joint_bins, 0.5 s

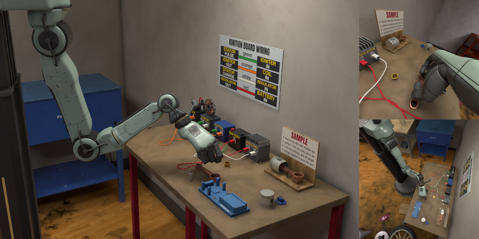R joints 9 7 118 -21 -87 56, 603 -137 51, 32 13 -94, 42 -91 2, 17, tips 22 31 128, 23 82 130, 8 52 88, -13 48 79. Torso joints 564. Base. Camera 217 -1505 734, 18 92 -35, 98 -19 0

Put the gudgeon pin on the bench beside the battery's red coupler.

142 107 154 106 102 143 33 128 129 128 128 128 128 128 128 128 128 128 128 128 128 128 128
